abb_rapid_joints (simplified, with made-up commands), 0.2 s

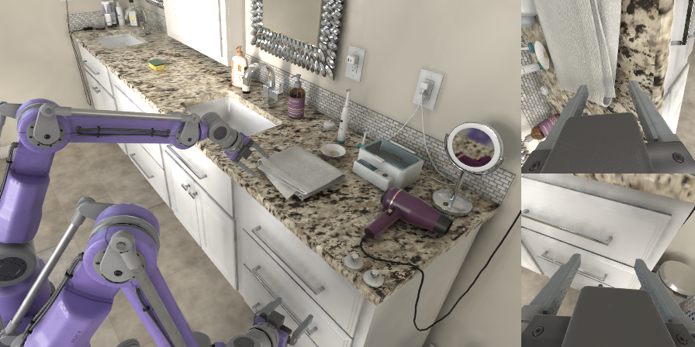R joints 27 28 159 69 48 -79, 465 -274 794, 85 31 -42, 34 -94 0, 80. L joints -4 20 98 -4 40 -85, 654 137 948, 64 -1 -77, -77 1 -64, 60. Torso joints 233. Camera 58 -675 1618, 49 66 -58, 81 -59 1
T_ROB_R: MoveAbsJ [27.3,27.9,158.9,68.8,48.1,-78.9], v10, fine, tool0;
T_ROB_R: g_MoveTo 80.0;
T_ROB_L: MoveAbsJ [-4.1,19.5,97.8,-4.3,40.2,-84.7], v10, fine, tool0;
T_ROB_L: g_MoveTo 60.0;
Set_torso [233.4];

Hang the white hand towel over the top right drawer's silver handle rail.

T_ROB_R: MoveAbsJ [27.3,28.0,158.9,68.7,48.1,-78.8], v10, fine, tool0;
T_ROB_L: MoveAbsJ [-4.0,19.5,97.8,-4.2,40.2,-84.8], v10, fine, tool0;
